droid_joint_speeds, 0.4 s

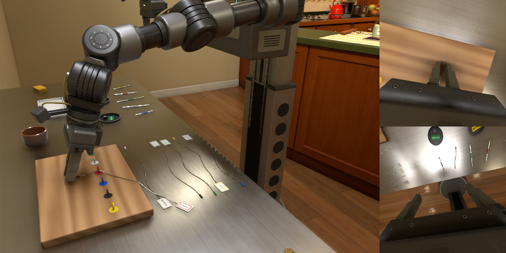R joints 124 -13 -101 83 -75 36 -172, 448 90 246, 0 0 -100, 0 -100 0, 110. L joints 89 17 -135 18 -48 36 -66, 773 427 33, 33 0 -94, 0 -100 0, 14. Torso joints 745. Camera 791 1067 410, -40 -82 -41, -90 43 0

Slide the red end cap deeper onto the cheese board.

[0.00, 0.00, 0.00, 0.00, 0.00, 0.00, 0.00, 0.00, 0.14, 0.11, 0.29, 0.22, -0.25, -0.26, -0.19, 0.72, 0.000]
